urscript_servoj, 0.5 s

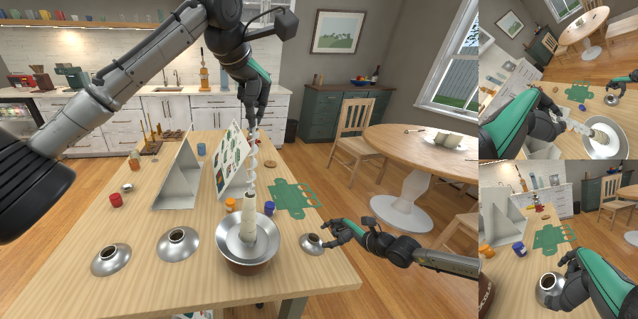R joints 52 79 -88 90 -113 -5 -108, 509 -391 67, 34 63 -70, 88 -48 0, 43, tips 15 7 124, 15 86 126, 6 44 74, -10 40 66, -22 39 60. L joints 98 1 -55 69 65 -88 19, 531 -124 484, 3 -2 -100, -73 69 -3, 2, tips 15 -35 124, 16 -58 126, 7 -45 66, -10 -42 59, -21 -40 53. Torso joints 298. Base. Camera 124 -16 619, 86 -15 -49, -17 -99 1
servoj([0.9057, 1.3827, -1.5275, 1.5659, -1.9680, -0.0851, -1.8779]) # right
rq_move(140) # right
set_thumb([0.015, 0.007, 0.124]) # right
set_index([0.015, 0.086, 0.126]) # right
set_middle([0.006, 0.044, 0.074]) # right
set_ring([-0.010, 0.040, 0.066]) # right
set_little([-0.022, 0.039, 0.060]) # right
servoj([1.7112, 0.0151, -0.9598, 1.2023, 1.1425, -1.5279, 0.3232]) # left
rq_move(250) # left
set_thumb([0.015, -0.035, 0.124]) # left
set_index([0.016, -0.058, 0.126]) # left
set_middle([0.007, -0.045, 0.066]) # left
set_ring([-0.010, -0.042, 0.059]) # left
set_little([-0.021, -0.040, 0.053]) # left
set_torso([0.298])
set_base([0.000, 0.000, 0.0000])

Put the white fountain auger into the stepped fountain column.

rq_move(141) # right
set_little([-0.021, 0.039, 0.060]) # right
servoj([1.6795, 0.0339, -0.9671, 1.2408, 1.1317, -1.5176, 0.3340]) # left
rq_move(255) # left
set_thumb([0.016, -0.040, 0.122]) # left
set_index([0.016, -0.052, 0.124]) # left
set_ring([-0.010, -0.042, 0.058]) # left
set_little([-0.021, -0.040, 0.054]) # left
set_base([0.000, 0.000, -0.0004])
